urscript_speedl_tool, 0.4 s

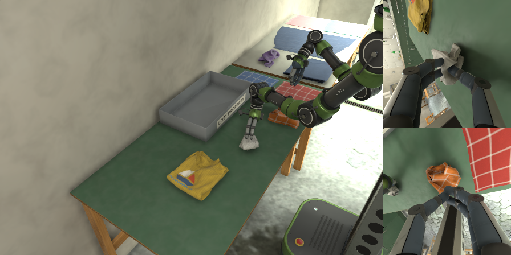R 502 812 1372, -16 98 -13, 77 21 61, 0, tips 0 -5 144, 12 3 146, -12 4 146. L 244 955 1109, -30 59 -75, 21 81 55, 4, tips 0 9 143, 12 -12 146, -12 -11 146. Base. Camera 1004, -3 62 78, 100 4 0

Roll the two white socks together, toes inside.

speedl(in_tool([-0.001, -0.001, -0.001, 0.00, 0.00, 0.00]), a=5) # right
rq_move(255) # right
set_thumb([0.000, 0.000, 0.000]) # right
set_index([0.000, 0.000, 0.000]) # right
set_middle([0.000, 0.000, 0.000]) # right
speedl(in_tool([0.000, -0.087, 0.029, 0.00, 0.00, 0.00]), a=5) # left
rq_move(255) # left
set_thumb([0.000, 0.000, 0.000]) # left
set_index([0.000, 0.000, 0.000]) # left
set_middle([0.000, 0.000, 0.000]) # left
set_base([0.000, 0.000, 0.000])
